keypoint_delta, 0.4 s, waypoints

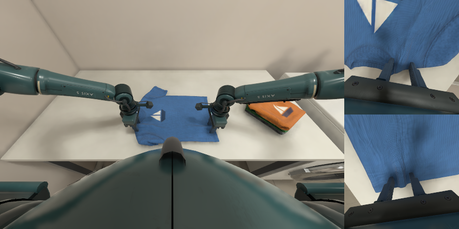R 195 492 305, 0 100 -1, 0 1 100, 38. L -177 492 315, 1 100 1, 1 1 -100, 39. Base. Head 0 52. Camera 1306, 0 79 62, 100 0 0

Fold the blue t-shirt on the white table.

R500502499500500505500500495 L500502499500500505500500495 B500500500 E500500
